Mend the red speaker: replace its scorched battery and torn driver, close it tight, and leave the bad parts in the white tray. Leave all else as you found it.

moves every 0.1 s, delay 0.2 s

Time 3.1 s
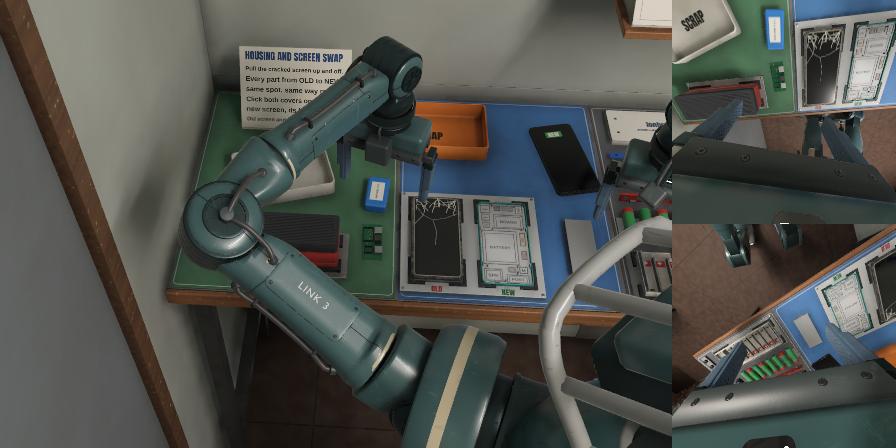C550 R604706413500600500408501539110e660663365 L517712438500600499592500462110e467666382

hold
B501500505
B505500518
B510501535
B514502550
B516502561
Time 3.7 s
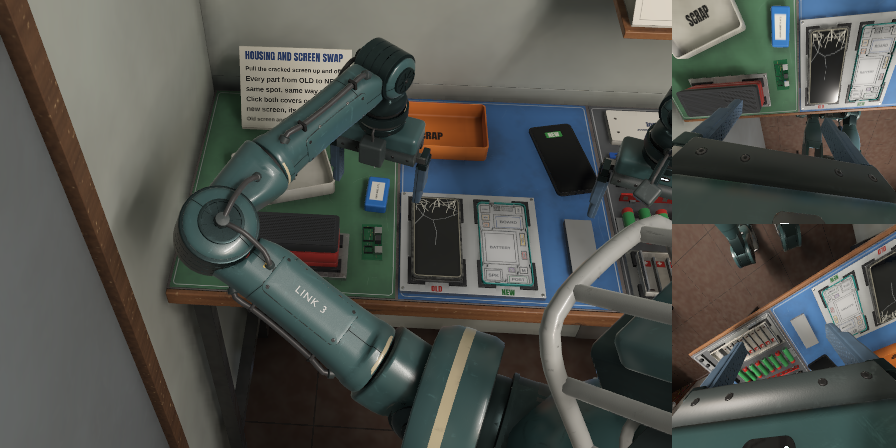C550 R599706417500600500406500534110e658663371 L511712436500600500594500467110e465666378

B517502566
B517502564
B516501558
B513501546
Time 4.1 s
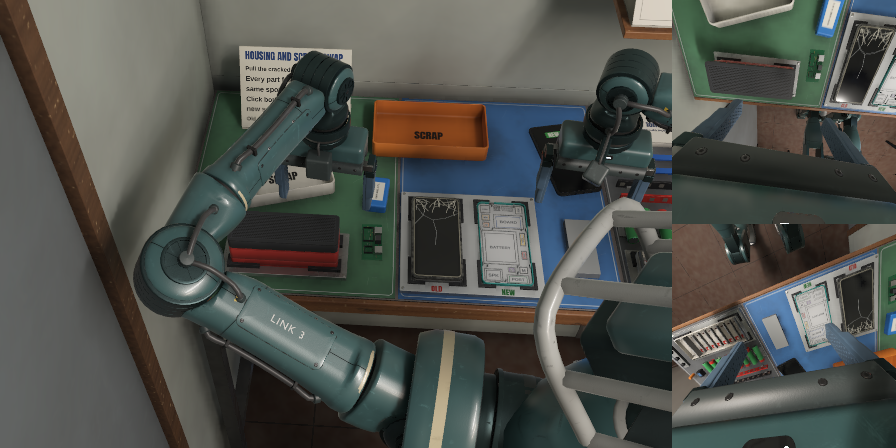C550 R581706426501600500401501515110e647663393 L490712429500600500599500485110e456666363

B508501531
B503501514
hold
hold
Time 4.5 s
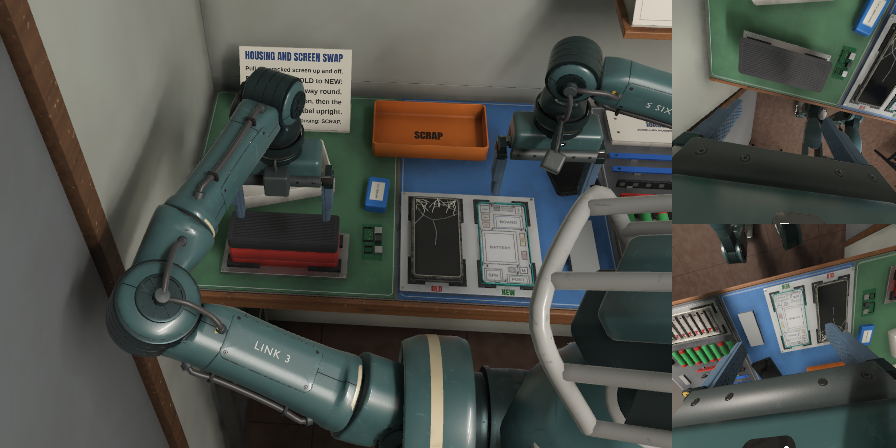C550 R570706430501600500400501505110e639663404 L480712424500600500600500495110e452666354

hold
hold
hold
B504496509
B512490526
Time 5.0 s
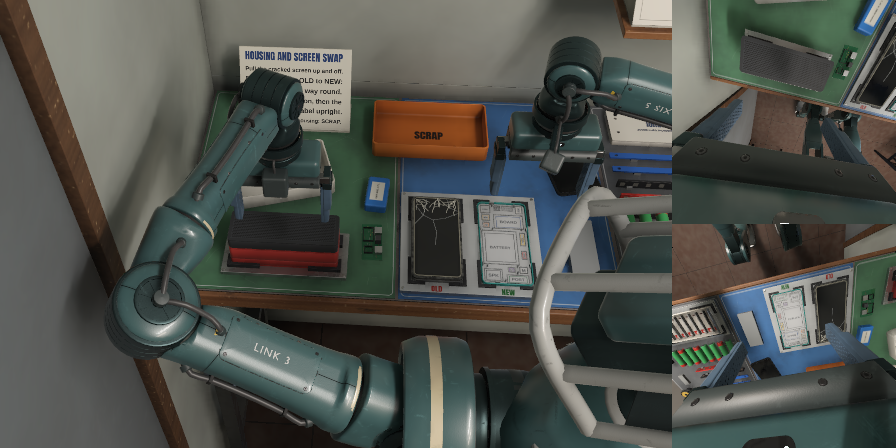C550 R571706430501600500400501505110e640663403 L480712424500600499600500495110e453666354

B520484544
B525481555
B526480556
B523483549
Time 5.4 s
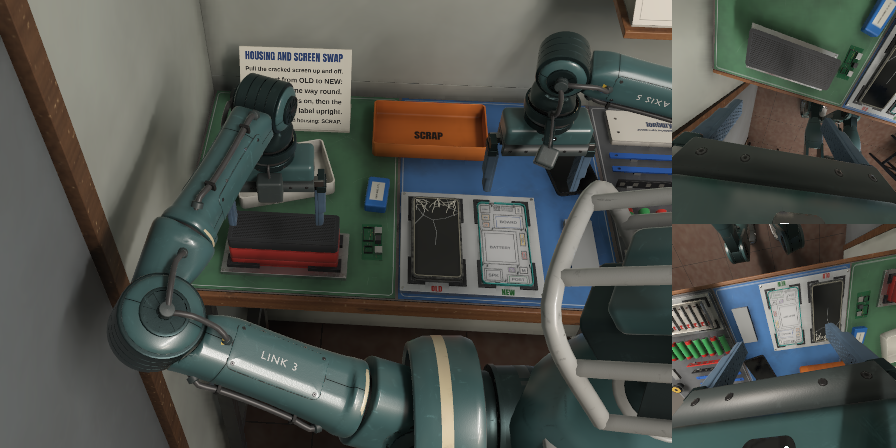C550 R566706435500600500400500496110e636663417 L477712420500600500600500504110e456666347

B516488535
B507494516
hold
hold
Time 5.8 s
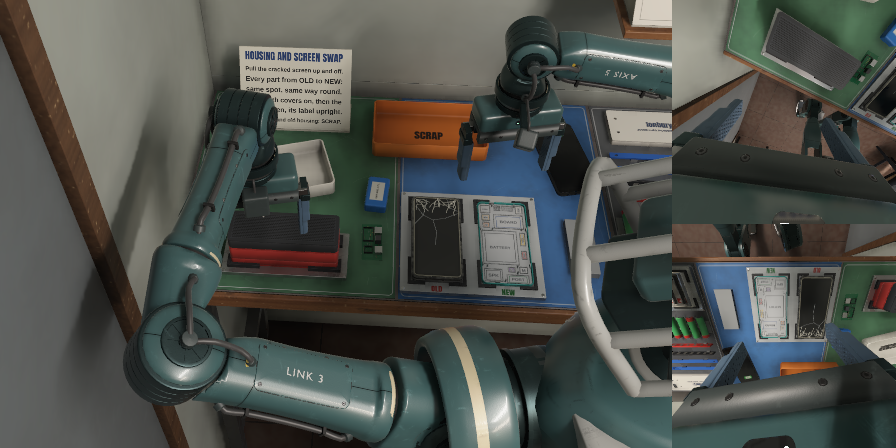C550 R559706441501600500401501483110e632663430 L472712415500600499598500517110e461666341

hold
hold
hold
hold
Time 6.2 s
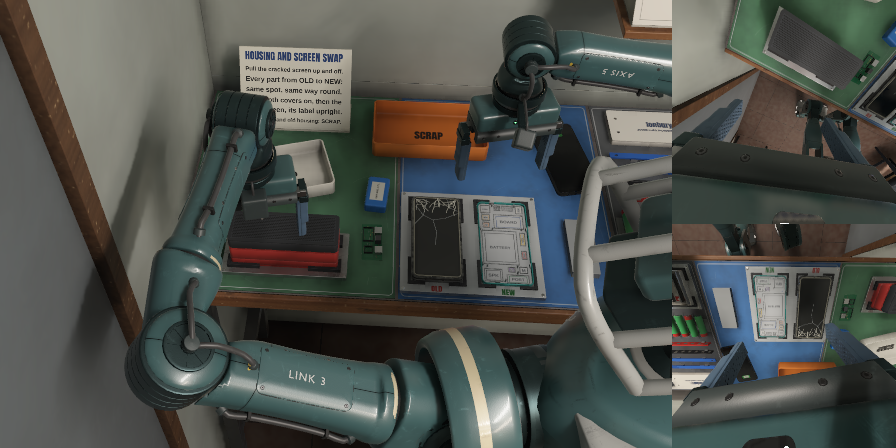C550 R559706441501600500401500483110e632663430 L472712415500600500598500517110e460666341

hold
L499500499
L498500497
L497500495501500499500e499503494
L496500494e499503492
L495501493501501499500e499504492
L494501492501501498500e498506490
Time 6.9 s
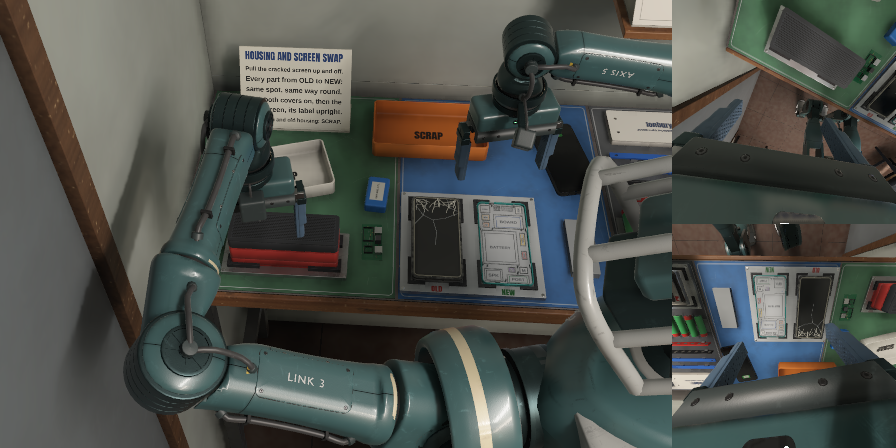C550 R559706441501600500401500483110e632663430 L471712413501600500598499517110e460667339

L494502491501501497500e498508489
L495503490501501497500e498509489
L495503489501502498500e498510488
L496504489501503497500e497511488
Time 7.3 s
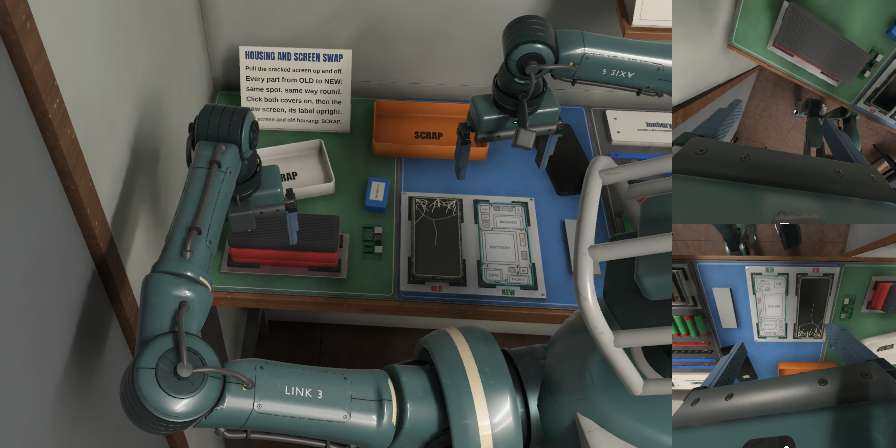C550 R559706441501600500401500483110e632663430 L469713410505600502599495516110e459670334

L497505490501503496500e497513489
L498507491502504496500e497515490
L500507492502505496500
L502508493502506495500
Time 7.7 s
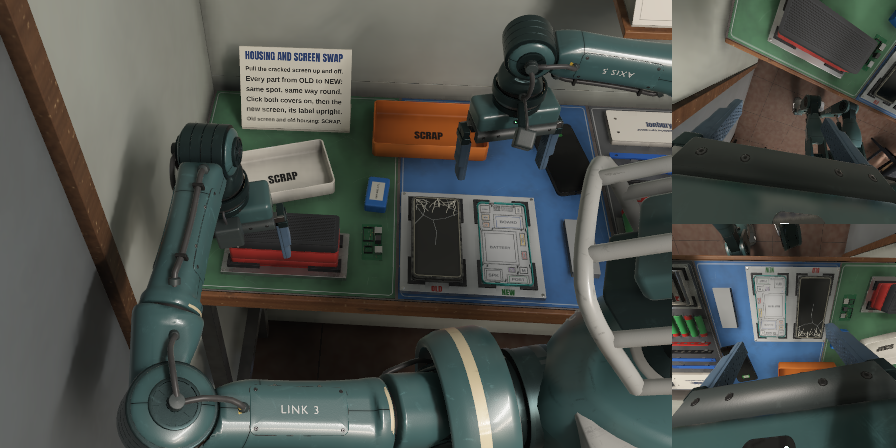C550 R559706441500600500401500483110e632663430 L467715405510599504599490512110e458676329

L504509495502507495500
L506509497503508495500e496520498
L508508499503510496500e495523501
L510508501503511496500e496519504
